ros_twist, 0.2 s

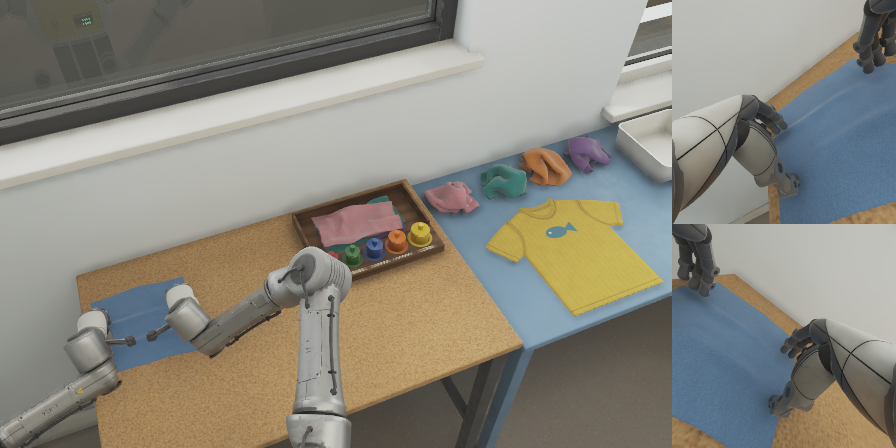R 720 -87 23, 20 0 -98, 98 1 20, 72, tips 12 8 132, 25 96 135, 7 97 135, -11 97 131. L 723 98 22, 20 1 -98, -98 -1 -20, 75, tips 11 -6 131, 25 -96 135, 6 -97 135, -12 -97 132. Base. Camera -284 -140 1338, 64 -24 -73, -37 -93 -2

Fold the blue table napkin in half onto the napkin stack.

right_twist: {linear: {x: -0.006, y: 0.001, z: 0.001}, angular: {x: 0.00, y: 0.00, z: 0.00}}
right_gripper: {position: 0.079}
right_thumb: {thumb_x: 0.000, thumb_y: 0.000, thumb_z: 0.000}
right_index: {index_x: 0.000, index_y: 0.000, index_z: 0.000}
right_middle: {middle_x: 0.000, middle_y: 0.000, middle_z: 0.000}
right_ring: {ring_x: 0.000, ring_y: 0.000, ring_z: 0.000}
left_twist: {linear: {x: -0.011, y: -0.002, z: 0.004}, angular: {x: 0.00, y: 0.00, z: 0.00}}
left_gripper: {position: 0.083}
left_thumb: {thumb_x: -0.001, thumb_y: 0.007, thumb_z: 0.000}
left_index: {index_x: 0.000, index_y: 0.000, index_z: 0.000}
left_middle: {middle_x: 0.000, middle_y: 0.000, middle_z: 0.000}
left_ring: {ring_x: 0.000, ring_y: 0.000, ring_z: 0.000}
cmd_vel: {linear: {x: 0.000, y: 0.000}, angular: {z: 0.00}}
